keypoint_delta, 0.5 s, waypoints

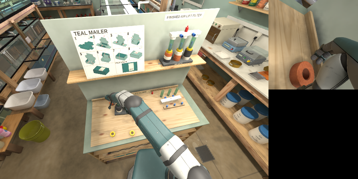R -227 878 594, 15 97 21, -81 0 58, 69, tips 16 5 124, 21 89 126, 4 89 125. Base. Head 14 49. Camera 1808, 0 76 65, 100 0 0

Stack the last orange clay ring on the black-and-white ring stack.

R501520500494500504502499498t500499500i500500500 B500500500
